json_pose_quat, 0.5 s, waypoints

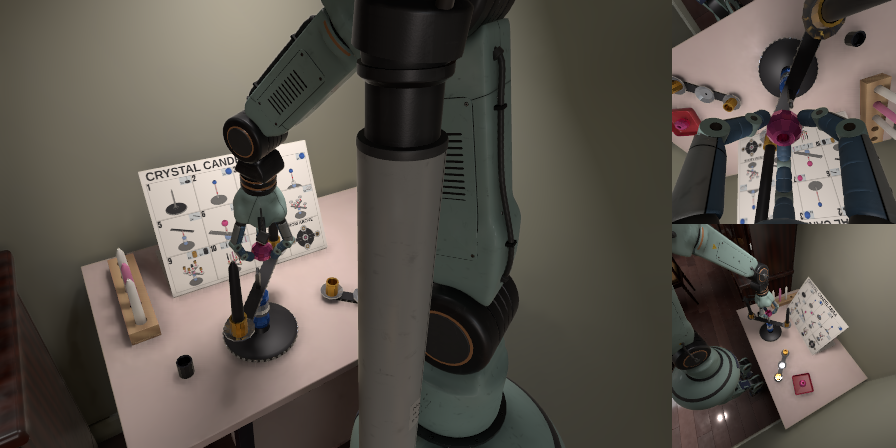R 355 37 240, 8 -6 -99, 89 45 5, 36, tips 0 -26 146, 22 13 146, -23 13 146. Base. Camera -165 403 769, 54 -59 -59, -70 -71 7
{"arm": {"position": [0.355, 0.037, 0.240], "rotation": [0.051, 0.526, 0.849, -0.004], "gripper": 0.036, "thumb": [0.000, -0.026, 0.146], "index": [0.022, 0.013, 0.146], "middle": [-0.023, 0.013, 0.146]}, "base": [0.000, 0.000, 0.000]}

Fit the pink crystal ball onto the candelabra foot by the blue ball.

{"arm": {"position": [0.358, 0.048, 0.228], "rotation": [0.049, 0.522, 0.852, -0.003], "gripper": 0.021, "thumb": [0.000, -0.016, 0.143], "index": [0.010, 0.007, 0.140], "middle": [-0.010, 0.006, 0.141]}}
